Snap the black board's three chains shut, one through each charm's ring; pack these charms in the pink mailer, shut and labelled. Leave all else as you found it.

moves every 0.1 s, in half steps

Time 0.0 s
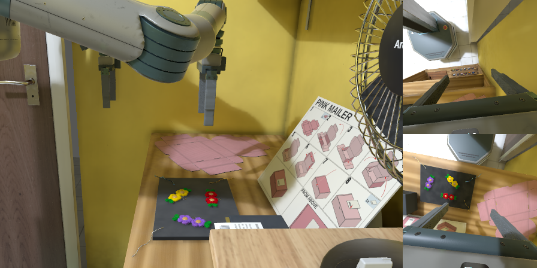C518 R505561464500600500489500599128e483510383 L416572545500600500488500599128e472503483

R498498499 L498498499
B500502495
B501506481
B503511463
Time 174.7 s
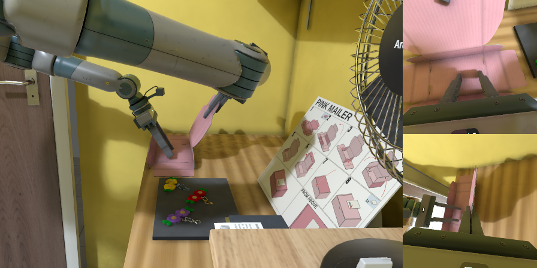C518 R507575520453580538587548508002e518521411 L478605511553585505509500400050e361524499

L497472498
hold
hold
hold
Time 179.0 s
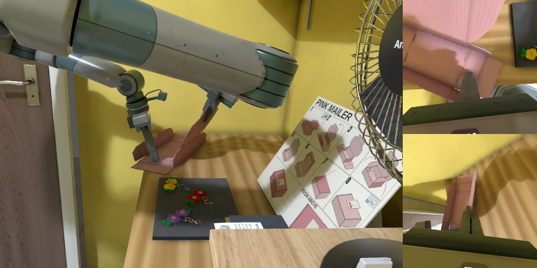C518 R505575513473579555583548470002e527522391 L467608498529596505517500401000e366517499

L498466499
R498504499 L498462499
hold
hold
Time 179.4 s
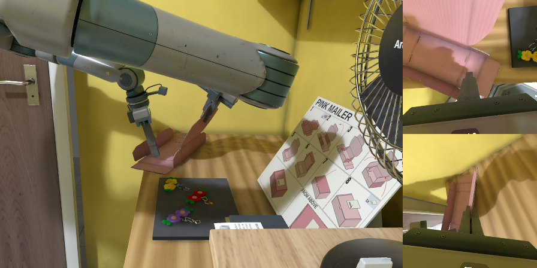C518 R505575513473579555583548471002e527522391 L467604498529596505517500401000e366515500

hold
R498504499499502497500
hold
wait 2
L460474504503520514500
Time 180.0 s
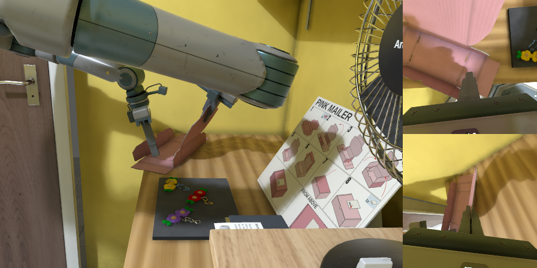C518 R505575513473579555583548470002e527522391 L466604498528596505517500401000e366514500

L422450509506542525500
L400440514506552532500
L401454512503552530500
L410482513501546529500
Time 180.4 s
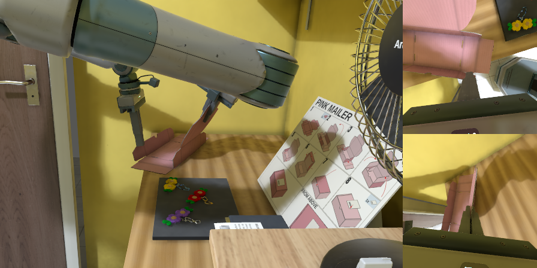C518 R505575513474580555583548470002e527522391 L452596501514599503489504401000e361506503

L423508512499542525500
L442534507498536522500
L462546500499530518500
L479538496
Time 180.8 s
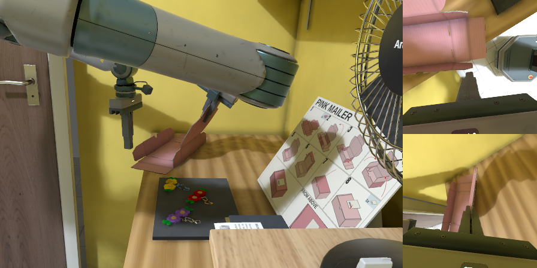C518 R505575513474579555582548470002e527522391 L443600502503600500470501405000e360506504

L490522497499510506500
hold
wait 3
R498504499499500497500
L498500499
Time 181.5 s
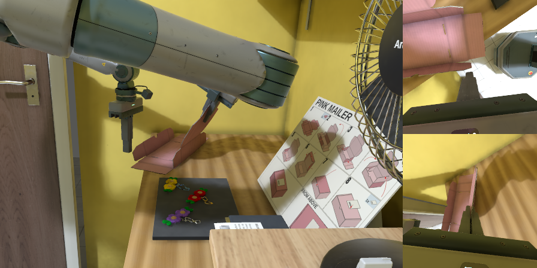C518 R505575513473579555582548470002e527522391 L442603502500600500466500406000e361508503

L498518499
L500532496
L517526487501500498500
L538504476503500495500
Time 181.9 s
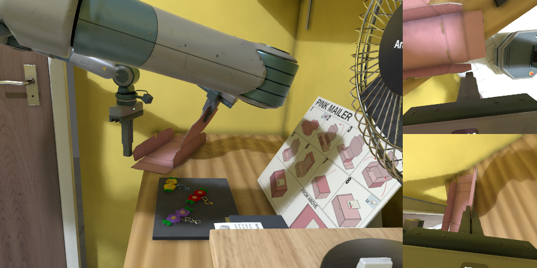C518 R505575513474579555583548470002e527522391 L443607501500600500466500406000e362510502

L553486474504500493500
L561482481505500491500
L564482495506500487500
L565484509507500485500
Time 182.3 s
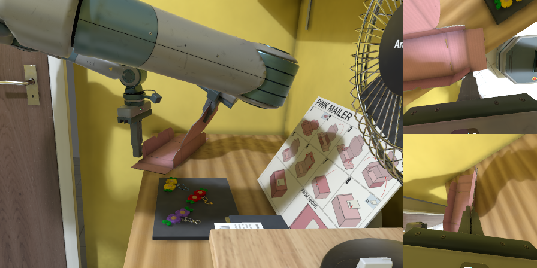C518 R505575513473579555582548470002e527522391 L453605498504600502466504406000e369510499

L560486525508500484500
L554488538509500482500
L544486550510500480500
L533484557511500478500e490498505
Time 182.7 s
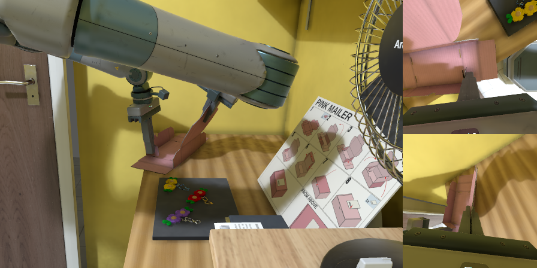C518 R505575513473579555582548470002e527522391 L463603503514599507466511406000e371511498

L516486566510500480500e477496512
L498488569509500482500
L480496567
L468502560
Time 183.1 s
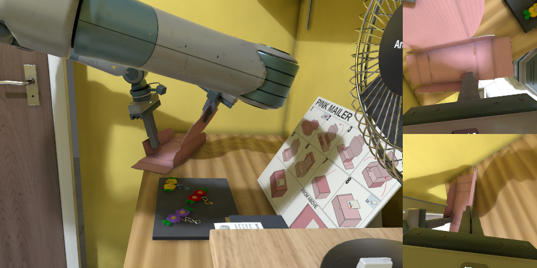C518 R505575513473579555582548470002e527522391 L464601514524596511468519407000e367510500

L472504539
L483498520501500498500
L493476500
L496452491
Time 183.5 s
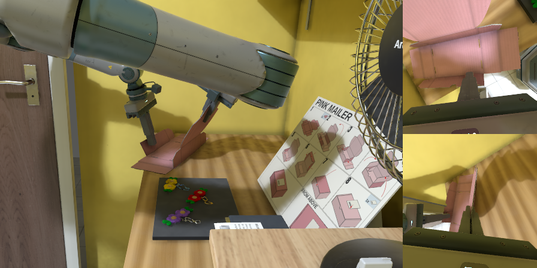C518 R505575513474579555583548470002e527522391 L461602519525596512468519407000e363510502

L495430485
L497422477
L524428449502500492500
L557444413506500487500
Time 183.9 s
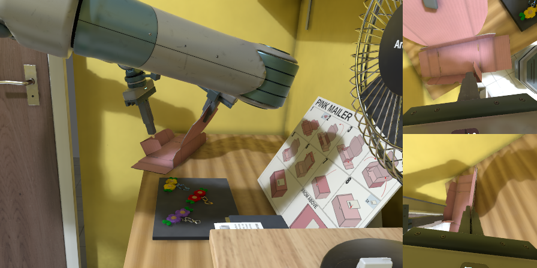C518 R505575513474579555583548470002e527522391 L461589516526596512468521407000e361502504

L583468387509500482500
L592490376510500480500
L587516380510500480500
L576536390507500481500
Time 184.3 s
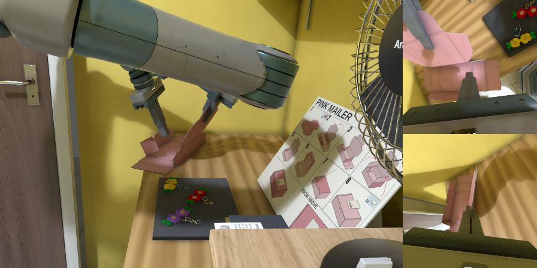C518 R505575513473579555582548470002e527522391 L476586496536592518471529409000e371502499

L565548408505500484500
L555550428506500487500
L545556453505500489500
L537558471503500490500e533548469
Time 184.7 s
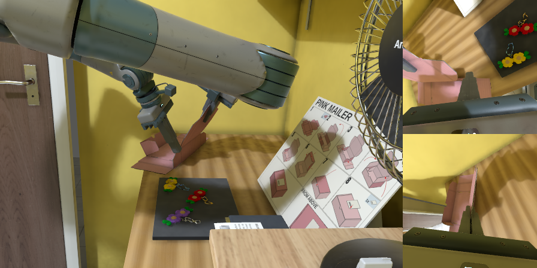C518 R505575513474579555583548470002e527522391 L485594484542588520473533410000e380510493

L522546487
hold
L501506498
hold
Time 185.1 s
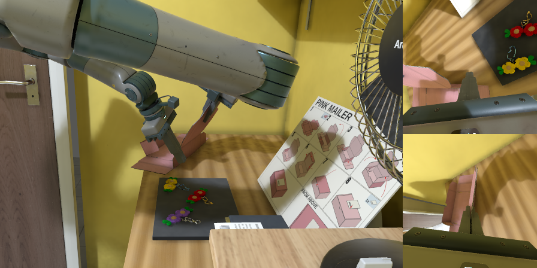C518 R505575513473579555582548470002e527522391 L490601482545587521475535410000e382514490

hold
hold
L500500500
L507514504
L509528508
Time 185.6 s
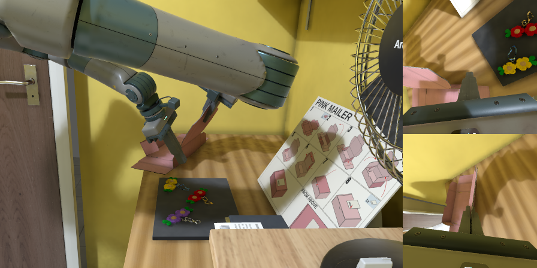C518 R505575513474579555583548470002e527522391 L490602482545587521475535410000e382515490

L487526513
L456514518
L435500531
L433496541
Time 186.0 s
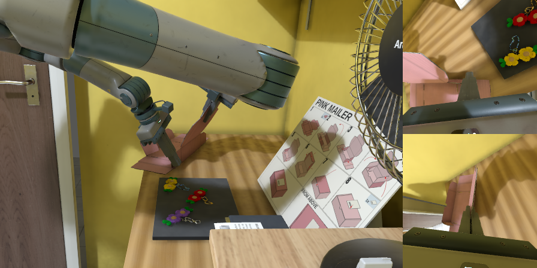C518 R505575513473579555582548470002e527522391 L485605485545587521475535410000e378517492

L443496555
L458496566
L473498575
L491494576e485490510
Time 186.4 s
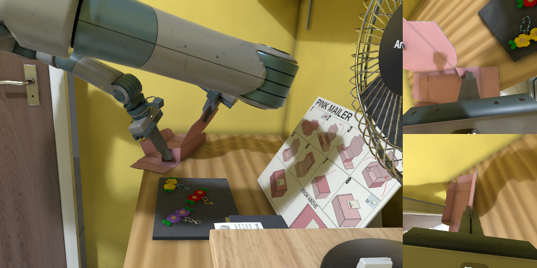C518 R505575513474579555582548470002e527522391 L478605495545587521475535410000e369516498

L511492574e505490499
L528488569e523492488
L548488555
L558488540
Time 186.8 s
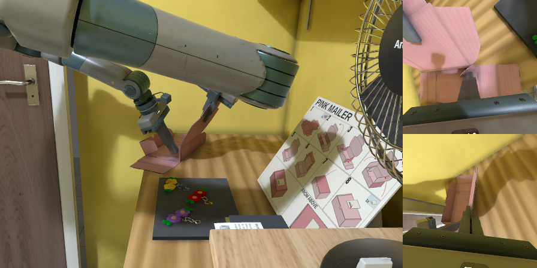C518 R505575513474579555582548470002e527522391 L482604507545587521474535410000e372514497

L546492521
L521490508
R499506497 L492474498
R503506495 L470456491
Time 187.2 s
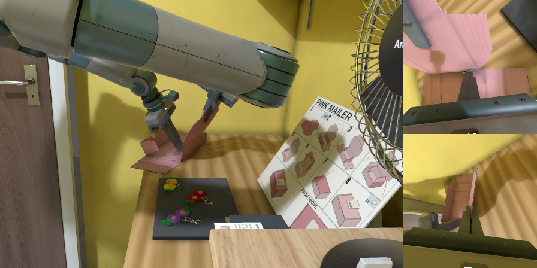C518 R506574513474580555583548470002e528521391 L486601510545587521475535410000e376514494

L453438488
L447432487
L461446488
L476470493
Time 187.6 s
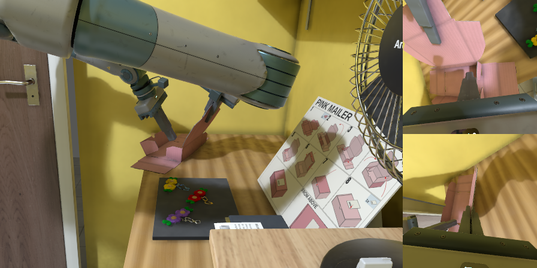C518 R507575513474579555582548470002e528522390 L479591508545586522475536410000e368506500

hold
R499506497
hold
hold
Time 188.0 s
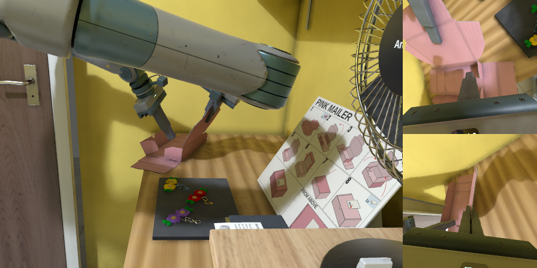C518 R507575513474579555582548470002e528522390 L479591508545587521475535410000e367506501

R497504498
hold
L493502484501500503500
L482510456499502506500
L474518428498502511500e513496494
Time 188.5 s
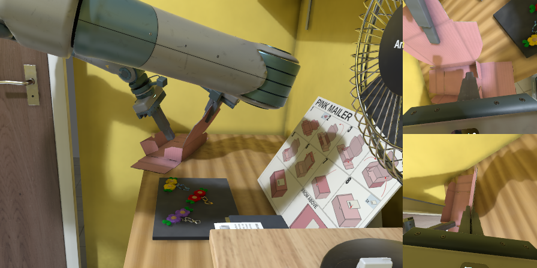C518 R507575513474579555582548470002e528522390 L478592506544587521474535410000e368505500

L466524409497502512500
L464526398498502515500
L459530391497502517500
L456532384496502518500
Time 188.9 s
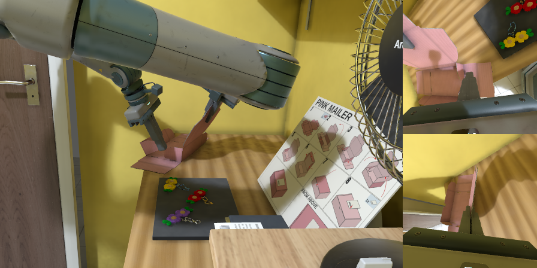C518 R507575513474579555582548470002e528522390 L473595492538590520471532410000e370505499

L455534381495504520500
L462528400495502516500
L476516439498502511500e523504486
Le515500490
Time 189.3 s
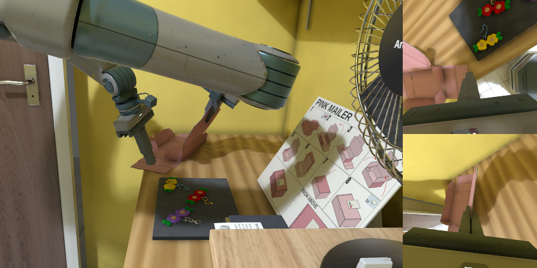C518 R507575513474579555582548470002e528522390 L466601473529594517466527410000e375507496

hold
L497498498
hold
hold
R496500502496500500500
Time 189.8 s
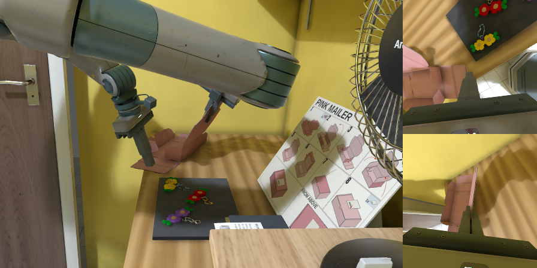C518 R507575513474579555582548470002e528521390 L466601472528594517466526410000e376507496

R498496508493500500500 L497500501
R496492514487500502500 L497510501
R496490514486500503500 L498524503
R497492510 L499534502
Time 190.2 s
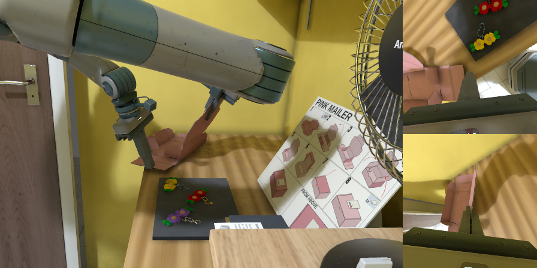C518 R507573515473582551582547467002e526520394 L466604472528594517466526410000e376508496

L499534502
L502524508
L505510519
L507500527
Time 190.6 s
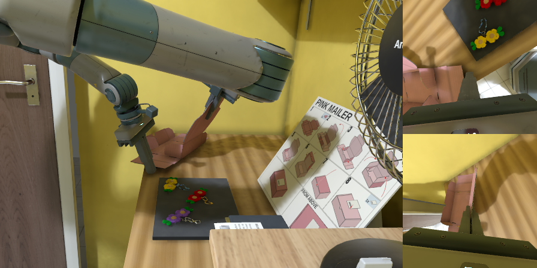C518 R507573515473582551582548467002e526520396 L467608474528594517466526410000e376511495

L508492529
L508478529
L510462530
R494500494 L513448541
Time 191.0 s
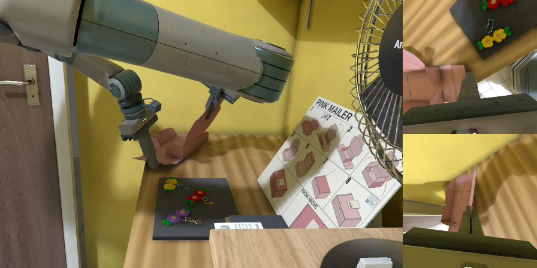C518 R507573516475581552582547467002e526520395 L469604479528595516465526410000e375510495

L517446553
L521462566
R494498494493498503500 L524488573
L523514570
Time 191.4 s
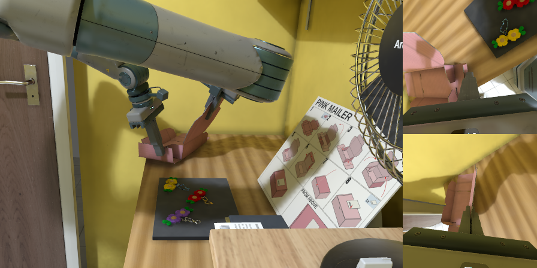C518 R507573516474582551582547467002e526520396 L472599488528595516466526410000e375506496

L518530555e514526488
L499520506e506514494
L483508459
L476518443
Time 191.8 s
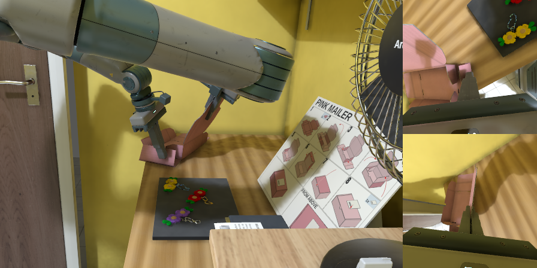C518 R507573515474582551582547467002e526520395 L473602490528594517466526410000e376508496

L481536458
L494538491
L505518515
R497502498498500499500 L507488523
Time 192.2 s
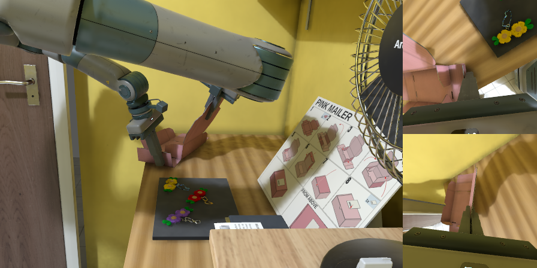C518 R507573515473582551582547467002e526520396 L472607487528594517466526410000e376511495

R494502494500500500500 L506470518
R493504489500498500500 L506454520
R490502485500496500500 L507450523
R490504485499496502500 L508454533
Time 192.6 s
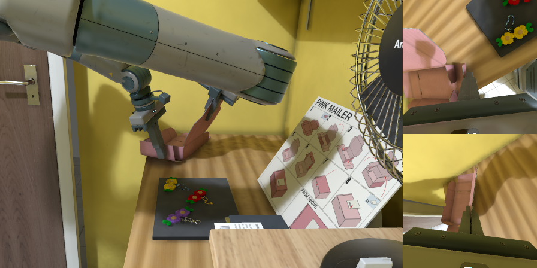C518 R507574515476581554582547468002e527520393 L473601491528595516465526410000e376508496

R491504488499496502500 L512464542501498498500
R494504491502498501500 L514478546
R494504491503498499500 L513486541
R499504490 L494486506
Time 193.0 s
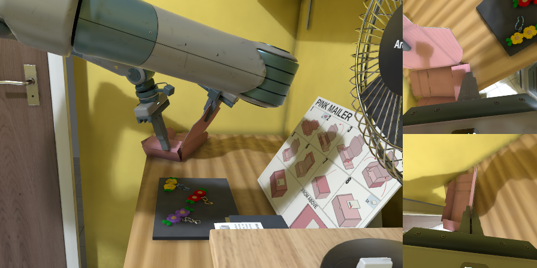C518 R506574513475579555582548469002e527521391 L476597497528594516466526409000e376506496

R502506492 L474482470e489476510
R501506494 L455474442e475468518
L448470436
R498502496 L457474451
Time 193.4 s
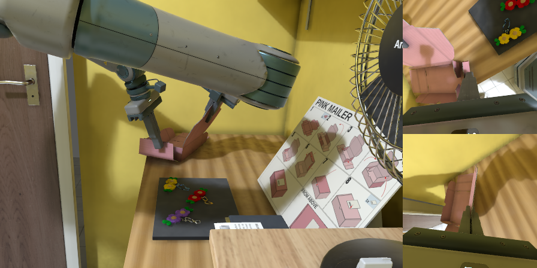C518 R507575513474579555582548469002e528522390 L469593489529594517466527410000e373501498

hold
hold
hold
hold
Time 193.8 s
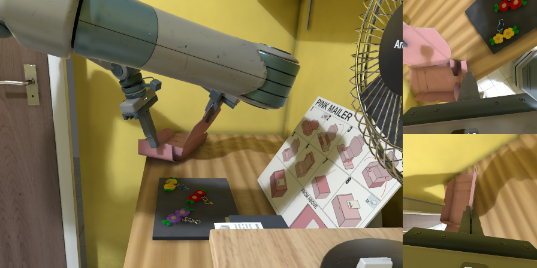C518 R507575512474580554582548469002e528522390 L467592488529594517466526410000e371500499

hold
R493502500
R490504501501502498500
R487504502
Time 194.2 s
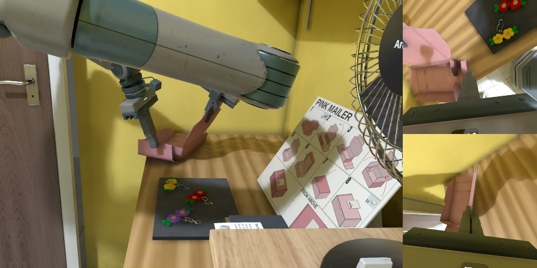C518 R507575513474580554582548469002e528522391 L467592487529594517466526410000e371500499

R486504503
R484504504
R484504504
R486504503500500496500
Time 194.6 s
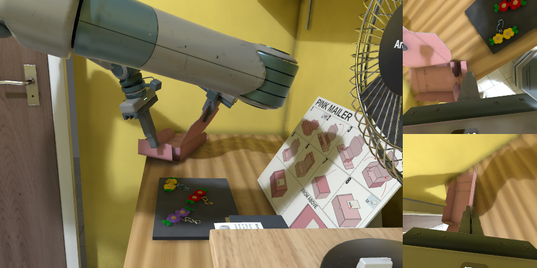C518 R505575513474580555582548468002e527522391 L467592487528594517466526410000e371500499

hold
hold
hold
L480488509495482501540
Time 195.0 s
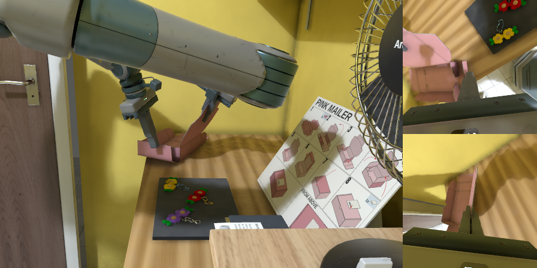C518 R504575513475580554582548468002e527522392 L467592487528594517467526409000e371500499

L461478521488460504540
L439474535482438506540
L426482541480422506513
L420498540481414507500
